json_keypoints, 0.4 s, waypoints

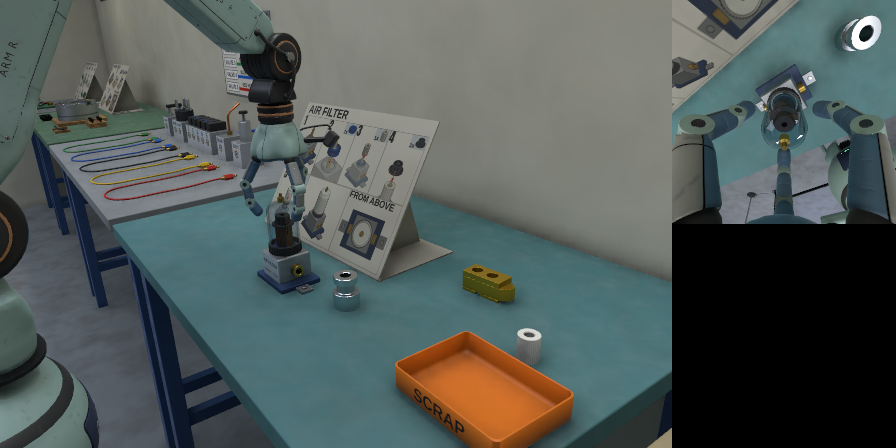R 420 96 141, -1 0 -100, -88 -47 0, 74, tips 0 -45 147, 39 22 147, -39 23 147. Base. Camera 19 -712 439, 50 79 -35, 83 -55 -6
{"arm": {"points": [420.7, 95.3, 261.3, 461.5, 117.9, 141.2, 378.6, 73.5, 141.4], "thumb": [0.0, -45.1, 146.8], "index": [38.9, 22.5, 146.8], "middle": [-38.9, 22.5, 146.8]}, "base": [0.0, 0.0, 0.000]}

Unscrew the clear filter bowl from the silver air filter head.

{"arm": {"points": [420.2, 95.1, 253.3, 457.5, 116.2, 133.3, 382.7, 75.2, 133.2], "thumb": [0.0, -40.0, 146.8], "index": [34.9, 19.5, 146.8], "middle": [-34.9, 19.5, 146.8]}}
